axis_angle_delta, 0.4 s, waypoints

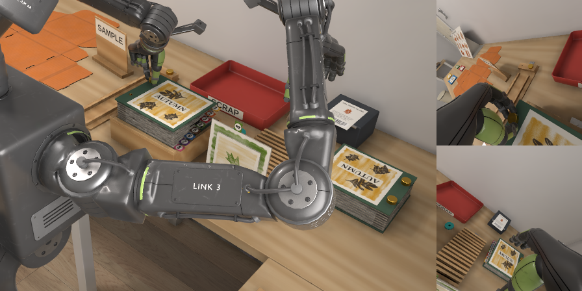R 448 -356 1104, 0 1 -100, 100 -1 0, 96, tips 15 -12 123, 21 106 124, 4 106 125, -13 107 122, -28 104 102. L 503 77 914, 0 -1 -100, -53 -85 0, 13, tips 14 -33 123, 24 -61 125, 6 -60 125, -10 -42 56, -22 -42 51. Base. Camera -381 -715 1632, 66 43 -62, 59 -80 7

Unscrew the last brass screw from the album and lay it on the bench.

right position: 0.0 0.0 0.0; thumb: 0.0 0.0 0.0
left position: 0.0 -0.2 -0.1; rotation: 0.00 0.02 1.00 38.8; gripper: 0.0; thumb: 0.5 -1.3 -0.4; index: -0.2 0.8 -0.2; middle: 0.0 0.5 -0.2; ring: 0.0 -0.1 0.0; little: 0.1 0.0 0.0
base: 0.0 0.0 0.0
